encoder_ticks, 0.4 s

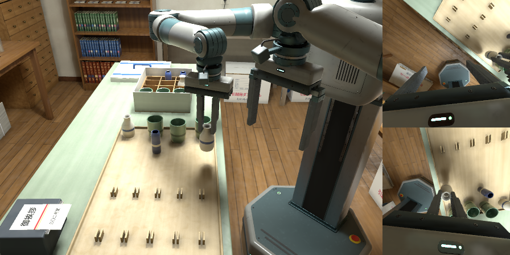R joints 88 42 -84 119 -89 95 52, 519 -178 138, 0 0 -100, 44 -90 0, 28. L joints 95 24 -74 105 -81 106 -97, 550 67 257, 0 0 -100, 0 -100 0, 128. Torso joints 660. Base. Camera 1094 366 632, -58 -62 -53, -73 68 0
3054,2521,1094,3407,1039,3127,2639,28,3127,2317,1209,3238,1127,3259,943,128,660,0,0,2048

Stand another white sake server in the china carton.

3079,2521,1110,3405,1071,3147,2639,19,3127,2317,1209,3238,1127,3259,943,128,660,0,0,2048
